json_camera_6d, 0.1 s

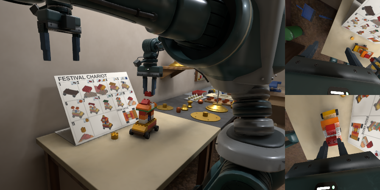R 32 -14 806, -2 98 20, -87 -12 47, 30. L -242 -116 521, -3 98 21, 48 -17 86, 88. Base. Camera 346, 3 -98 -21
{"right": {"position": [0.032, -0.014, 0.806], "rotation": [-0.484, 0.163, -0.860, -0.875, -0.115, 0.471], "gripper": 0.030}, "left": {"position": [-0.242, -0.116, 0.521], "rotation": [-0.874, -0.132, 0.468, 0.485, -0.169, 0.858], "gripper": 0.088}, "base": [0.000, 0.000, 0.000]}

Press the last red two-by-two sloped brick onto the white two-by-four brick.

{"right": {"position": [0.031, -0.007, 0.811], "rotation": [-0.484, 0.138, -0.864, -0.874, -0.107, 0.473], "gripper": 0.000}, "left": {"position": [-0.242, -0.116, 0.521], "rotation": [-0.874, -0.134, 0.467, 0.484, -0.171, 0.858], "gripper": 0.088}, "base": [0.000, 0.000, 0.000]}
